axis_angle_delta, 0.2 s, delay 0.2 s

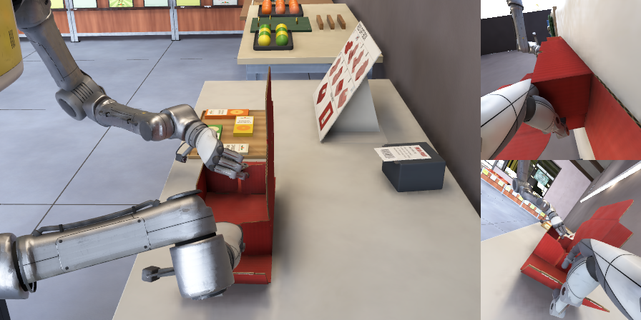R 564 -223 41, 4 42 -91, 11 90 42, 28, tips 15 19 122, 17 81 123, 6 47 81, -11 44 71. L 601 120 55, 90 -7 -44, 0 99 -16, 0, tips 19 -44 122, 20 -57 124, 7 -48 68, -11 -47 60. Base. Camera 653 -1010 627, -6 90 -43, 100 5 -3

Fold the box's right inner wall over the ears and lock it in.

right position: 0.3 4.6 5.8; rotation: -1.00 0.10 0.00 12.9; gripper: 2.8; thumb: 0.0 0.2 0.0; index: 0.0 0.0 0.0; middle: 0.0 0.0 0.0; ring: 0.0 0.0 0.0
left position: 0.0 0.0 -0.1; rotation: -0.02 -1.00 -0.03 0.7; gripper: 0.0; thumb: 0.4 -2.7 -1.5; index: 0.6 2.5 -1.8; middle: 0.0 0.0 0.0; ring: 0.0 0.0 0.0
